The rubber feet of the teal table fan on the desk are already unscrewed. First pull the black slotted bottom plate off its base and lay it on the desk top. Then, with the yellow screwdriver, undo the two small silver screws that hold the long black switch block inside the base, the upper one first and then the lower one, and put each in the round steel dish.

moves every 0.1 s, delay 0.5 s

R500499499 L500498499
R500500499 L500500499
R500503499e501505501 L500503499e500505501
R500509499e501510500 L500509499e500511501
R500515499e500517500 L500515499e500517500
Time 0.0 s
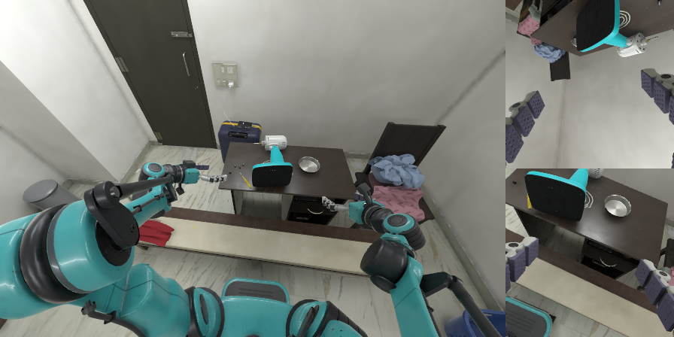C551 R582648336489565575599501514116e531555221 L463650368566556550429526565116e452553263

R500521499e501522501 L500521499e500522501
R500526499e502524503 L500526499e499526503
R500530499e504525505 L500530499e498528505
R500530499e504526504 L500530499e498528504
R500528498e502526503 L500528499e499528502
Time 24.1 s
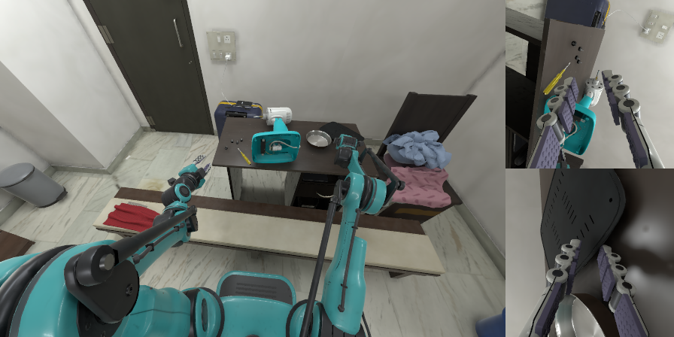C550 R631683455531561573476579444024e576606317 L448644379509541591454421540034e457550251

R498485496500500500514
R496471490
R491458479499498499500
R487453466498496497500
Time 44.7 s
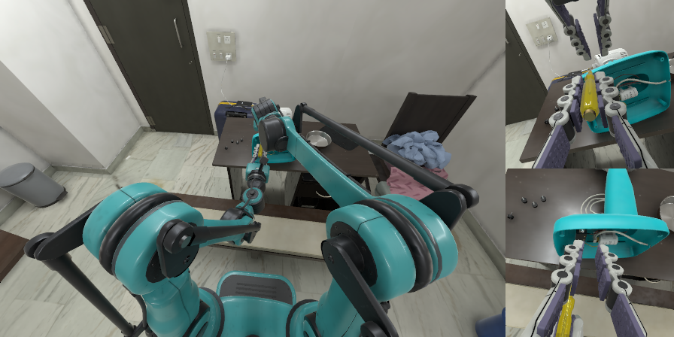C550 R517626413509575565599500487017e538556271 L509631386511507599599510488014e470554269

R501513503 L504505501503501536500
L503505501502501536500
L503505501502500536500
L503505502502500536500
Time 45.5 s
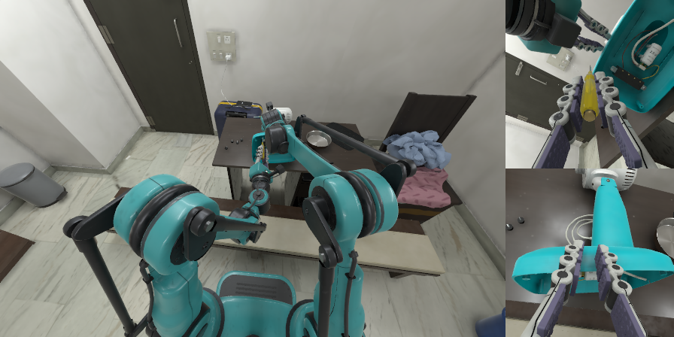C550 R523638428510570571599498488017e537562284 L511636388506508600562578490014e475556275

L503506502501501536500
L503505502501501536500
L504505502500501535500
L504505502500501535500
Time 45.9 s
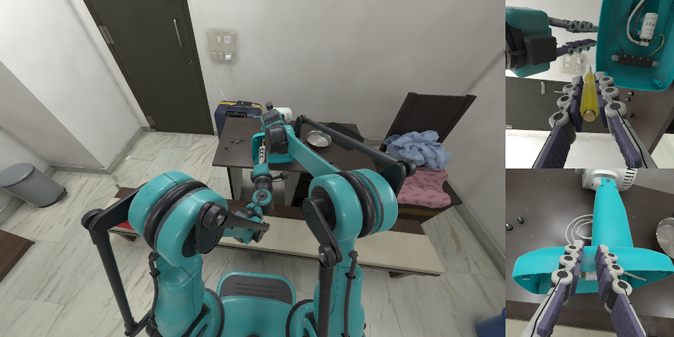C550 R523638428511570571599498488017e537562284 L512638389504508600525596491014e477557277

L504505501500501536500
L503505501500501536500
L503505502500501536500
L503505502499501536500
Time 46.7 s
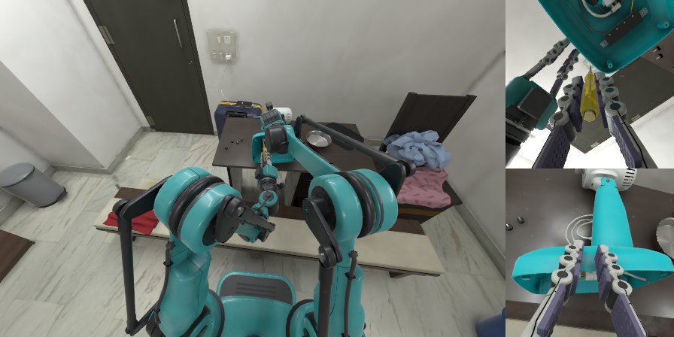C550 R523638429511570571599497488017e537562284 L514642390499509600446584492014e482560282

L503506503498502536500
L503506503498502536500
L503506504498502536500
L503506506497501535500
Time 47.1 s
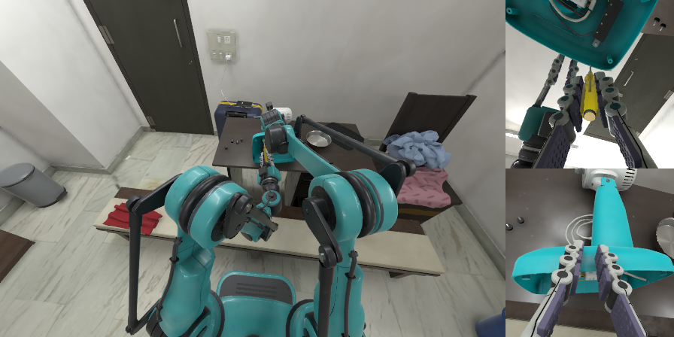C550 R523638428511570571599497488017e537562284 L515644391497510599420559491014e484561283

L502508510498501533500
L501509516498501528500
L499509519499501521500
L498507519
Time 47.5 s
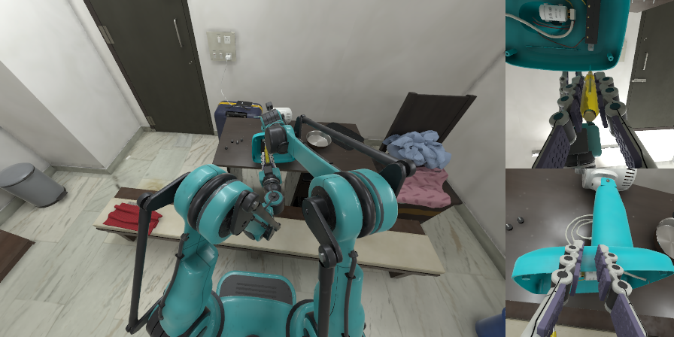C550 R523638428511570571599497488017e537562284 L516647392495510599403522492014e486563285

L498504514
hold
hold
hold
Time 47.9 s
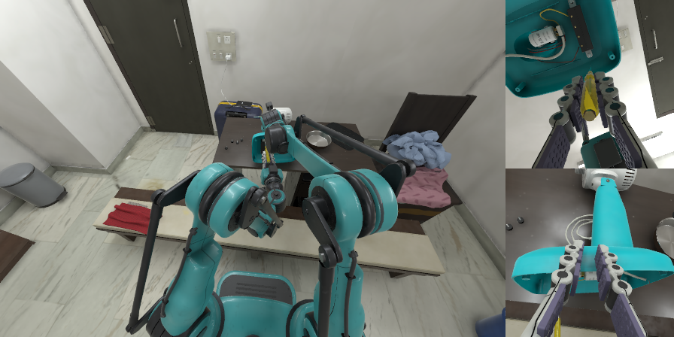C550 R523638428511570571599498488017e537562284 L517650396492510599401486493014e488566288

hold
L501499500501498486500
L502499500502497472500
L503499500503496461500
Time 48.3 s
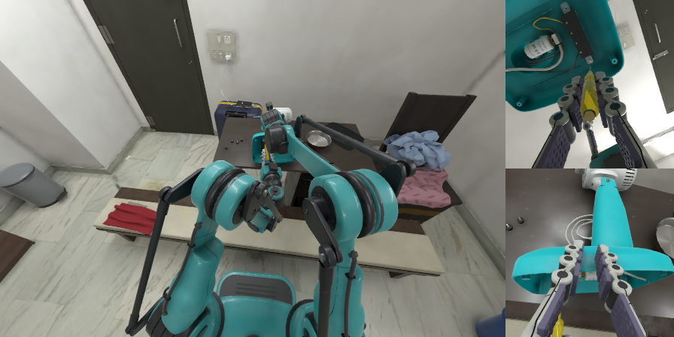C550 R523638428511570571599498488017e537562284 L516652400492510599402479494014e489568292

L502499499503495457500
L502498499503495455500
L502498499503495455500
L502498500504495455500
L502498500504495456500
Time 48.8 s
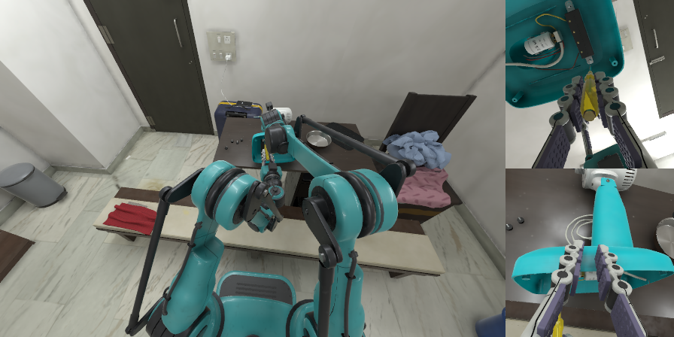C550 R523638428511570571599498488017e537562284 L516652401491510599401492492014e489569292

L502497500504495456500
L502496500504495455500
L502496500504495455500
L501497500503496457500
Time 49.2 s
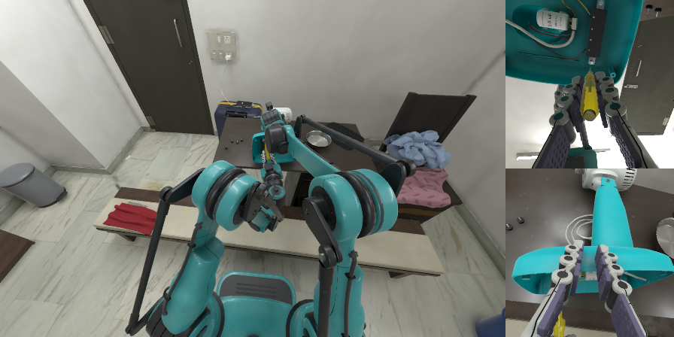C550 R523638428511570571599498488017e537562284 L517652401491511599410541488014e489568292

L500502503502497469500
L498506505
L497506507
L498503506
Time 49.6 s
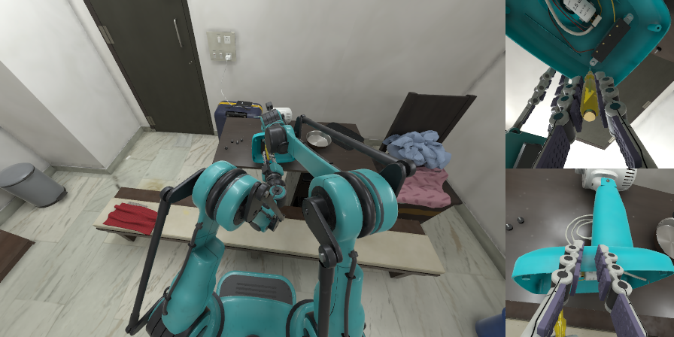C550 R523638428511570571599498488017e537562284 L518651401491511599447584486014e490568292

L499500504
L499500504
hold
hold
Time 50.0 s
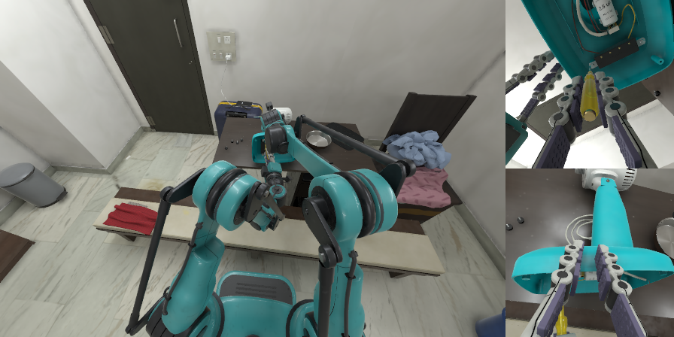C550 R523638429511570571599498488017e537562284 L518652402492511599478597488014e490570293

L499498502
L499498499
R500501499 L499498500
L499498501500499497500
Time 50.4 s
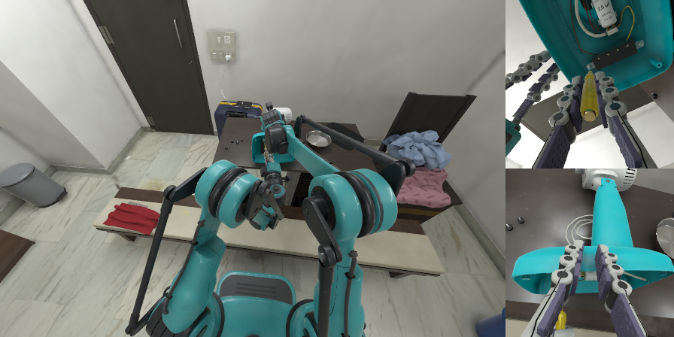C550 R523638429510569571599498488017e537562285 L518653403492511599478597488014e490570294

L499497502502498482500
L499496502503496465500
L499496502504494452500
L499495502505493446500
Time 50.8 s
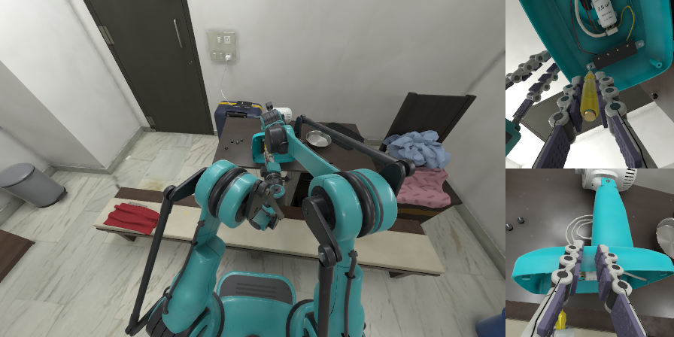C550 R523638429510570571599498488017e537562285 L517653403492511599479597488014e490570294

L499495502505493443500
L498496502505493442500
L498496502505493442500
L497496502505493442500
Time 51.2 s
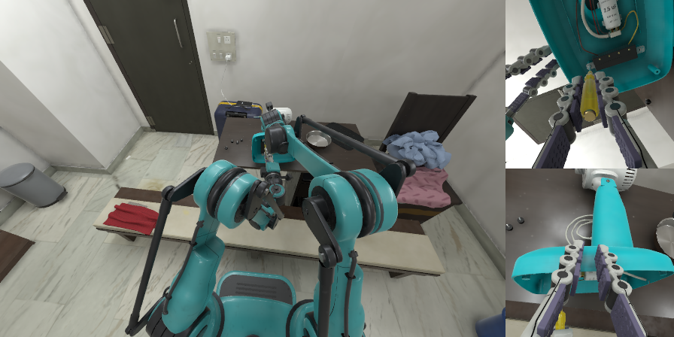C550 R523638429510570571599498488017e537562284 L517653403492511599495599488014e489569293

L497497502505493442500
L496497501505493442500
L496498501505493442500
L496498501504493442500
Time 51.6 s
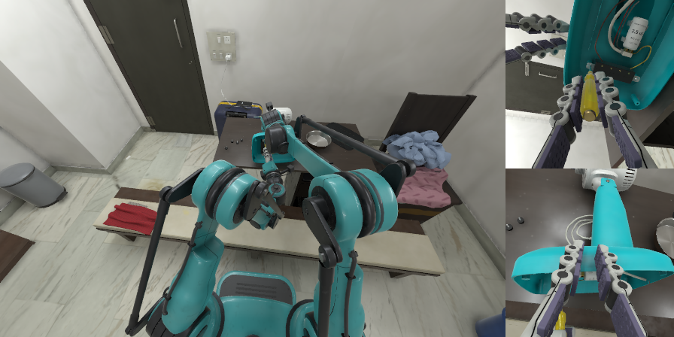C550 R523638429510569571599498488017e537562284 L517651403492511599562579496014e489569293

L496499501504493442500
L496500501504493442500
L497500501504493442500
L497501501504493442500
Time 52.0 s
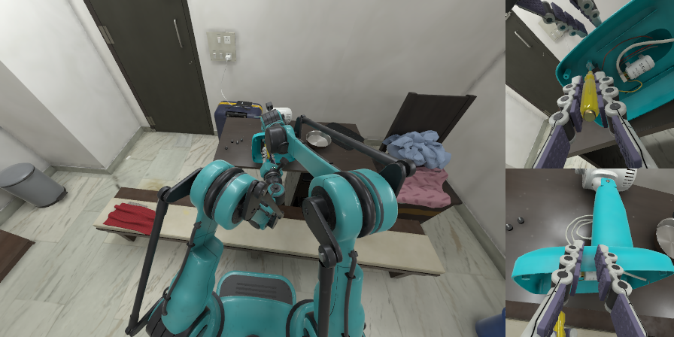C550 R523638429510569571599498488017e537562284 L517651403492511599597525505014e488568293

L497501501504494442500
L497501501504494442500
L498502501504494442500
L499502501504494445500
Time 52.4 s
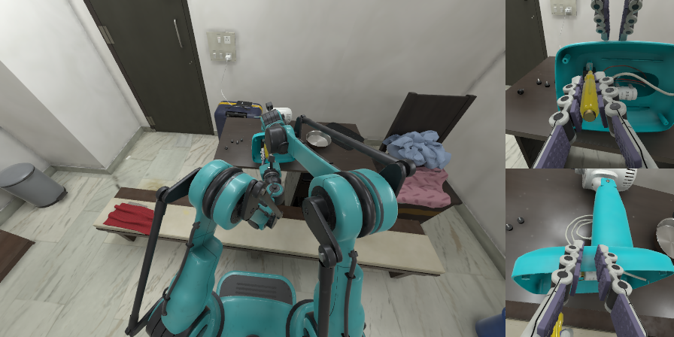C550 R523638429510569571599498488017e537562284 L515651403492510599591460512014e488568293

L499501502503495461500
L500500502501497478500
L500499502500499491500
hold
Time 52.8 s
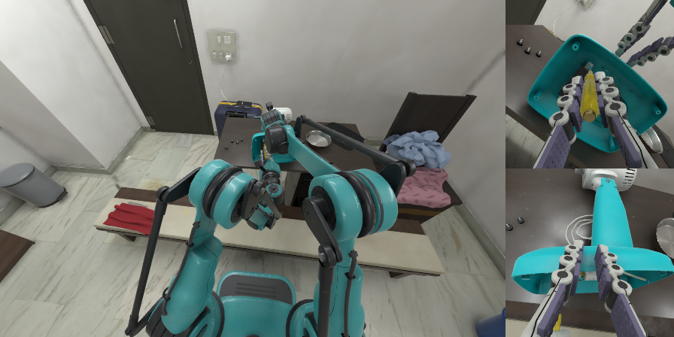C550 R523638429510569571599498488017e537562284 L515651403492510599554417513014e488568293

hold
hold
L500500500
L500500498499501503500
